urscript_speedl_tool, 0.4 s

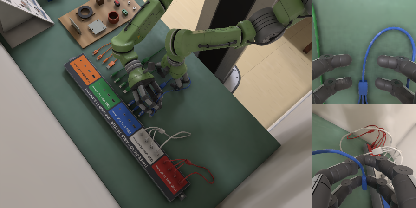R 55 907 335, 48 14 -87, -70 -53 -47, 0, tips 19 -3 144, 18 6 145, -18 8 146, -18 -8 146. L 119 972 480, 0 100 0, 69 0 -73, 32, tips 18 24 130, 18 -24 131, -18 -24 131, -18 24 131. Base. Camera 980, 6 93 36, 100 -6 0

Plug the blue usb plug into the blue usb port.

speedl(in_tool([0.000, 0.000, 0.000, 0.00, 0.00, 0.00]), a=5) # right
rq_move(255) # right
set_thumb([0.000, 0.000, 0.000]) # right
set_index([0.000, 0.000, 0.000]) # right
set_middle([0.000, 0.000, 0.000]) # right
set_ring([0.000, 0.000, 0.000]) # right
speedl(in_tool([0.001, 0.001, 0.025, 0.00, 0.00, 0.00]), a=5) # left
rq_move(190) # left
set_thumb([0.000, 0.000, 0.000]) # left
set_index([0.000, 0.000, 0.000]) # left
set_middle([0.000, 0.000, 0.000]) # left
set_ring([0.000, 0.000, 0.000]) # left
set_base([0.000, 0.000, 0.000])
